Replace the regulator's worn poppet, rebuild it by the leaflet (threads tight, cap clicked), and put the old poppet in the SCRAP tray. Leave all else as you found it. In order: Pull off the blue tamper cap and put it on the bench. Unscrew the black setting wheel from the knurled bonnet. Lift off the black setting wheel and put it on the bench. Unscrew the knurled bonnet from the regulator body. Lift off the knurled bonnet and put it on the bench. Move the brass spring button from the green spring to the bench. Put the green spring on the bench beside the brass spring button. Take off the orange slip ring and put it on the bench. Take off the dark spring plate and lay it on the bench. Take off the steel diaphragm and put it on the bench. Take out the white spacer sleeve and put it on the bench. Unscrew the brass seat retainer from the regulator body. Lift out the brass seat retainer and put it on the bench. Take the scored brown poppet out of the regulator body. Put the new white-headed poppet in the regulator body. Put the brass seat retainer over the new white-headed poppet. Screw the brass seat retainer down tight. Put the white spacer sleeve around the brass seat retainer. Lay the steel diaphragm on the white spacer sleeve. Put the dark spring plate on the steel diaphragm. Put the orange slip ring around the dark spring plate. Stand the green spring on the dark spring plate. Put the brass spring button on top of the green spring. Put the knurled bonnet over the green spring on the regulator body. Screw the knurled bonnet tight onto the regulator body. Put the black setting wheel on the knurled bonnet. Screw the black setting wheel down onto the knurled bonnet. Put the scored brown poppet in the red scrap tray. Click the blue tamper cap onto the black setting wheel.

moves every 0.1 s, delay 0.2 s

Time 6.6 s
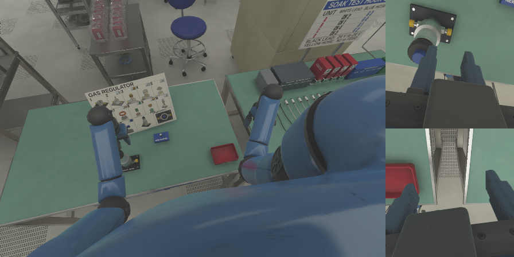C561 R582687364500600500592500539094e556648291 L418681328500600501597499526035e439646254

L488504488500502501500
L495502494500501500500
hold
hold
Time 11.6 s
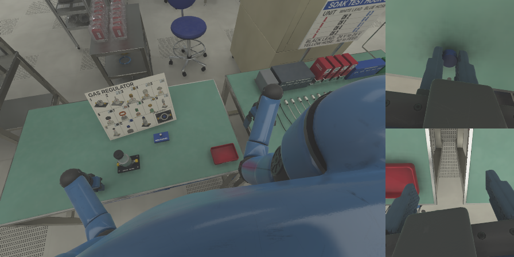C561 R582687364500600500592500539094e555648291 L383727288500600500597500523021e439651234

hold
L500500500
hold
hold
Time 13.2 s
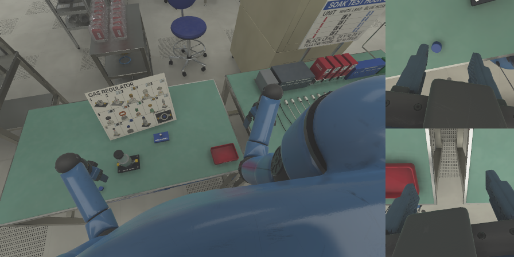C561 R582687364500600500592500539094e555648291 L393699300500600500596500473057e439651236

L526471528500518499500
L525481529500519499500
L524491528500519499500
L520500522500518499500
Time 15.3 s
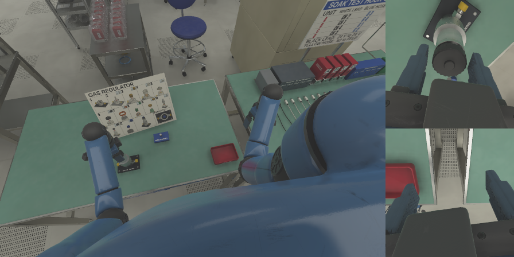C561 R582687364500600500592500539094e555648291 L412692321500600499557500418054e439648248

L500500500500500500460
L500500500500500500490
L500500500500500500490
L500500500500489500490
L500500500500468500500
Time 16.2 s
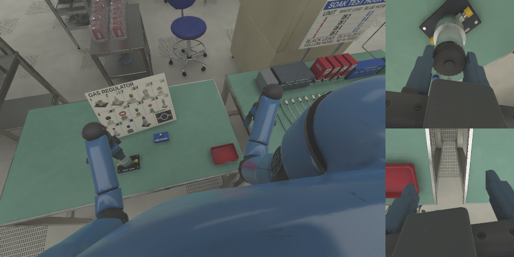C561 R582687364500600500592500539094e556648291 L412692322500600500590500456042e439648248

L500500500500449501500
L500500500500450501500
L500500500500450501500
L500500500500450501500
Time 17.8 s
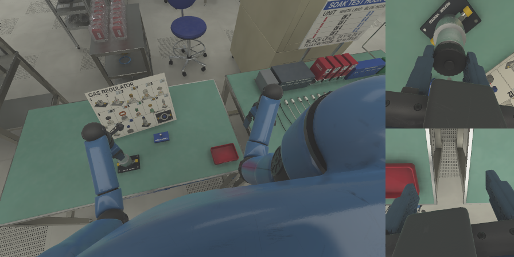C561 R582687364500600500592500539094e556648291 L412692321500600500413500549042e439649247

L501499501500461500500
L500499501500482500500
hold
hold
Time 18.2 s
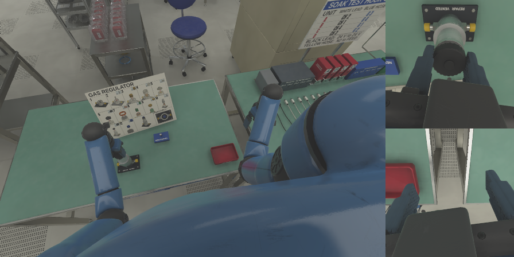C561 R582687364500600500592500539094e556648291 L412692321500600500401500487042e439648248

L500499501500500500511
hold
hold
hold
hold
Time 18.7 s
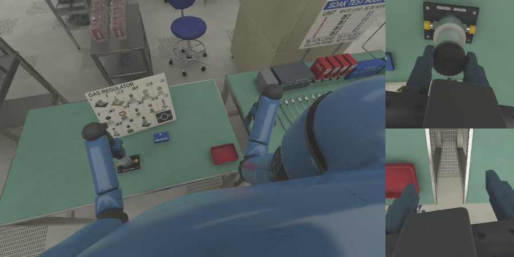C561 R582687364500600500592500539094e556648291 L412692322500600500401500486051e439648248

hold
L500500499500504500500
L500500499500523500500
L500500499500544500500
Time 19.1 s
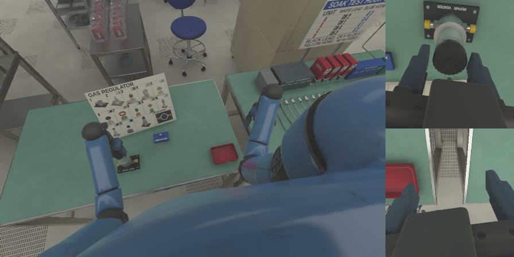C561 R582687364500600500592500539094e555648291 L412692321500600500401500489053e439648248

L500500500500553500500
L500500500500554500500
L500500500499554500500
L500500500499555500500
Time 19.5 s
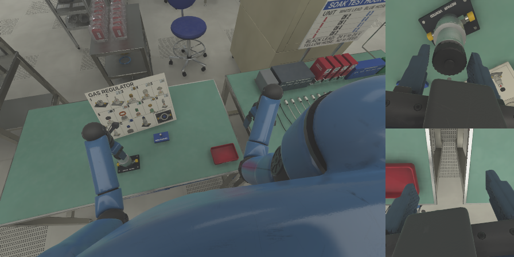C561 R582687364500600500592500539094e555648291 L412692322500600500419499559053e439648248

L500499500500555499500
L500499500500554499500
L500500500500554500500
L500500500500555500500
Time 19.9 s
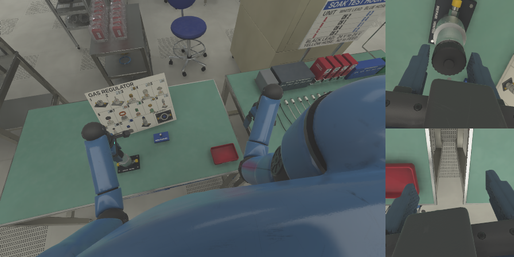C561 R582687364500600500592500539094e555648291 L412692322500600500489500599053e439648248

L500500499500554500500
L500500499500554500500
L500500500500554500500
L500500500500555500500
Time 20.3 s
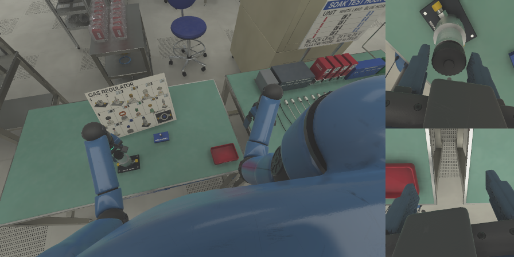C561 R582687364500600500592500539094e555648291 L412692321500600500574500568053e439648248

L500500500500555500500
L500500500500554500500
L500499500500554500500
L500499500500554500500
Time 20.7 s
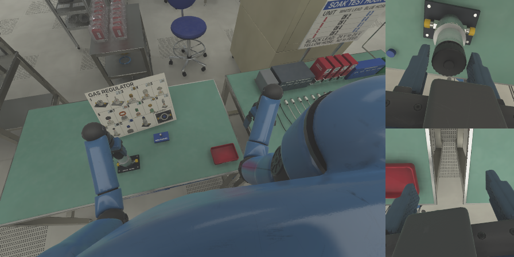C561 R582687364500600500592500539094e556648291 L412692322500600500600500501053e439648248

L500500500500555500500
L500500499500555500500
L500500499500554500500
L500500500500554500500
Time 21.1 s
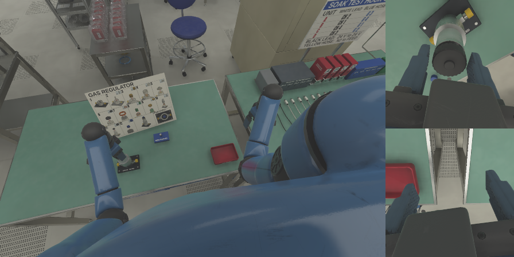C561 R582687364500600500592500539094e555648291 L412692321500600500567500426053e439648248

L500500500500554500500
L500499500500554500500
L500500500500555500500
L500500500500555500500
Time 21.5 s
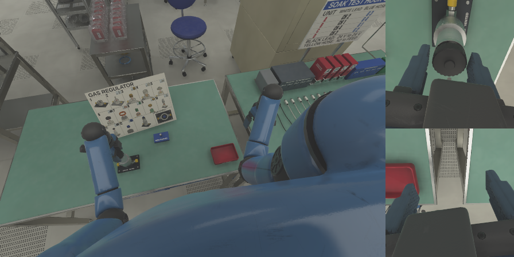C561 R582687364500600500592500539094e555648291 L412692321500600500491500400053e439648248

L500500500500554500500
L500499500500550500500
L500499500500531500500
L500500500501511500500
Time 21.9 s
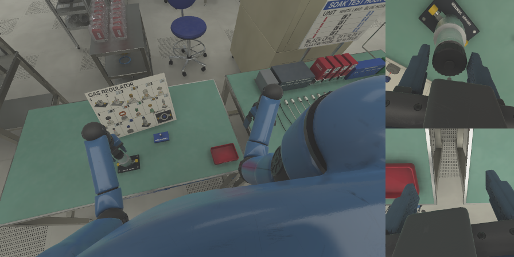C561 R582687364500600500592500539094e555648291 L412692321500600499422500438053e439648248

hold
L500500499500500500460
L500499499500500500460
L500500500500500500460
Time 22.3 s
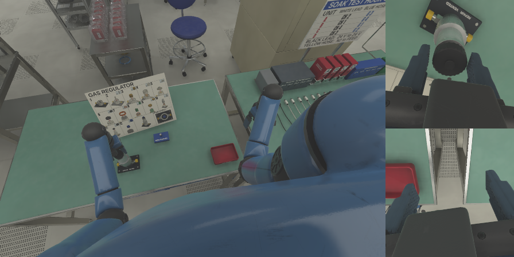C561 R582687364500600500592500539094e555648291 L412692321500600500416500446053e439648248

L500500500
hold
L500499500500500500490
L500499500500496500490
L500499500500477500490
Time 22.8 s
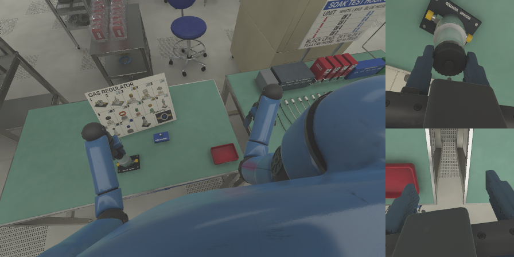C561 R582687364500600500592500539094e556648291 L412692321500600500416500446042e439648248

L500499500500456500500
L500499500500447500500
L500499500500446500500
L501499500500446500500
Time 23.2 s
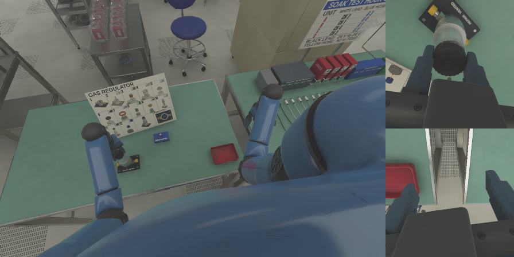C561 R582687364500600500592500539094e556648291 L412692321500600500448500414042e439648248

L501499500500445500500
L500499500500445500500
L500499500500446500500
L500499500500446500500
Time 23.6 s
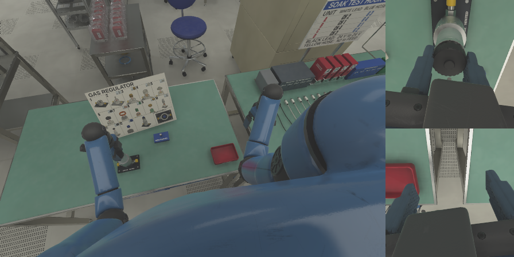C561 R582687364500600500592500539094e556648291 L412692321500600500529500404042e439648248

L500499500500445500500
L500499500500445500500
L500499500500446500500
L500499500500446500500
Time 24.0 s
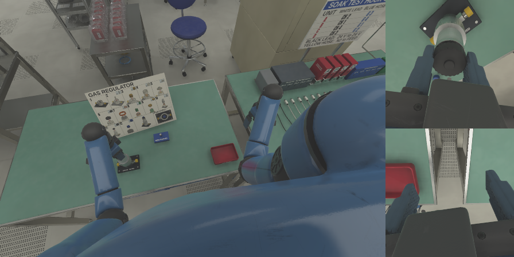C561 R582687364500600500592500539094e556648291 L412692321500600500594500467042e439648248

L500499501500445500500
L500499501500445500500
L500499500500445500500
L500499500500446500500
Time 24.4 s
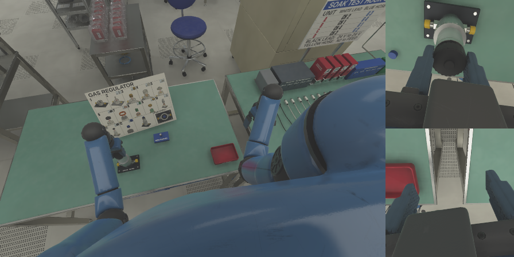C561 R582687364500600500592500539094e555648291 L412692321500600500593500538042e439648248

L500499500500446500500
L500499500500446500500
L500499500500445500500
L500498500500445500500
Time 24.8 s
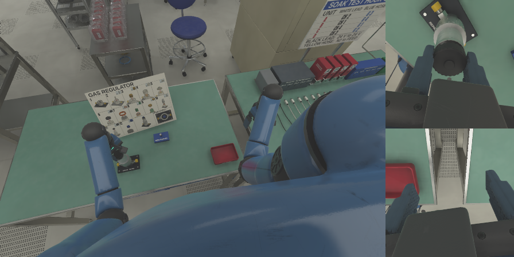C561 R582687364500600500592500539094e556648291 L412692321500600500534500594042e439648248

L500498500500446500500
L500498500500446500500
L500498500500445500500
L500498500500445500500
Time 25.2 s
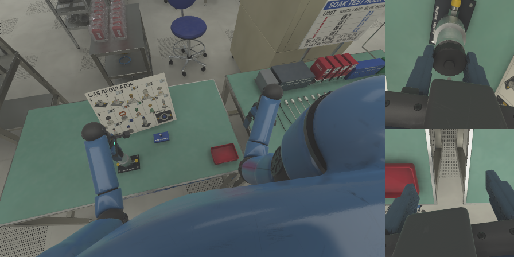C561 R582687364500600500592500539094e556648291 L412692321500600500454500589042e439648248

L500498500500446500500
L500498500500445500500
L500498500500449500500
L500498500500469500500
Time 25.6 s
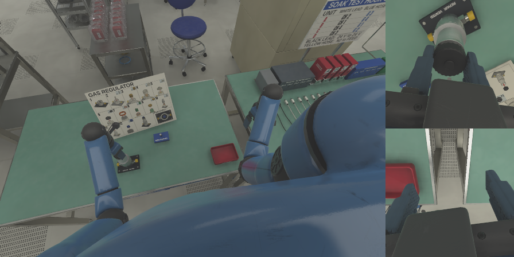C561 R582687364500600500592500539094e556648291 L412692321500600500403500525042e439648248

L500498500500489500500
hold
hold
L500498500500500500511
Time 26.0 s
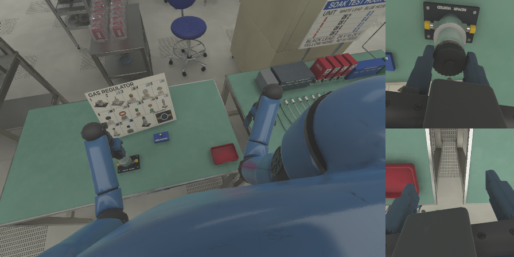C561 R582687364500600500592500539094e556648291 L412692321500600500401500486042e439648248

hold
hold
hold
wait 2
L501501499500504500500
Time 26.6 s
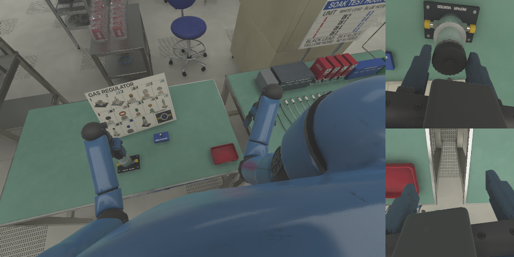C561 R582687364500600500592500539094e556648291 L412692322500600500401500486053e439648248

L500501499500524500500
L500500500500544500500
L500500500500552500500
L500500500500554500500
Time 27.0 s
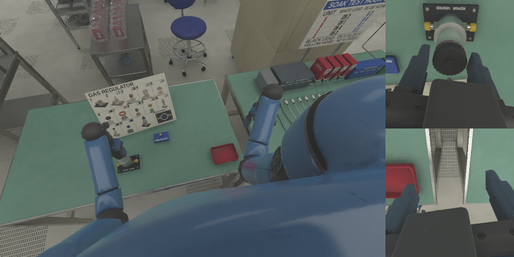C561 R582687364500600500592500539094e556648291 L412692322500600500402500521053e439648248

L500500499500555500500
L500499500500554500500
L500499500500554500500
L500500500500555500500
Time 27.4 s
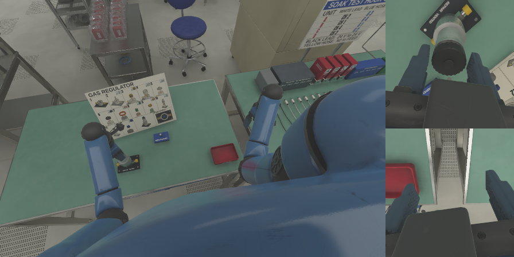C561 R582687364500600500592500539094e555648291 L412692321500600500441500581053e439648248

L500500499500555500500
L500500499500554500500
L500500500500554500500
L500500500499554500500
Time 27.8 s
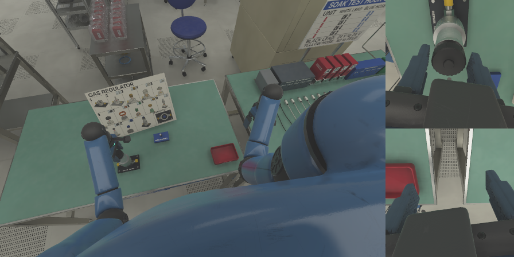C561 R582687364500600500592500539094e555648291 L412692321500600500521500598053e439648248

L500500500499554500500
L500500500500555500500
L500499500501555500500
L500499500500554500500
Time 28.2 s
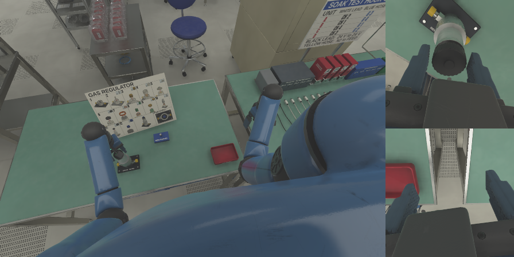C561 R582687364500600500592500539094e555648291 L412692321500600499586500551053e439648248

L500500500500554500500
L500500500500554500500
L500500500500554500500
L500500500500555500500
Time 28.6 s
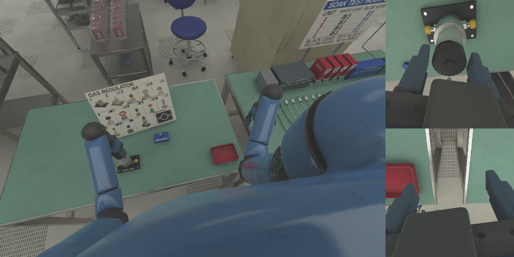C561 R582687364500600500592500539094e555648291 L412692322500600500595500470053e439648248

L500500500500555500500
L500499499500554500500
L500499499500554500500
L500500500500555500500
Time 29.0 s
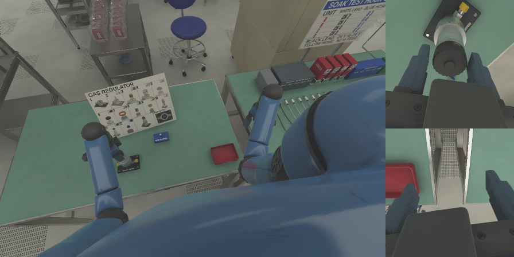C561 R582687364500600500592500539094e555648291 L412692322500600500542500409053e439648248

L500500500500555500500
L500500500500554500500
L500500500500554500500
L500500500500551500500
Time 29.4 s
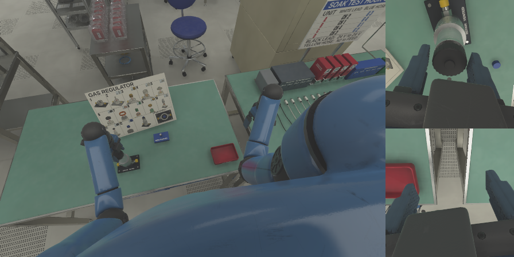C561 R582687364500600500592500539094e555648291 L412692321500600500461500408053e439648248

L500499500500531500500
L500499500500510500500
hold
L500500500500500500460
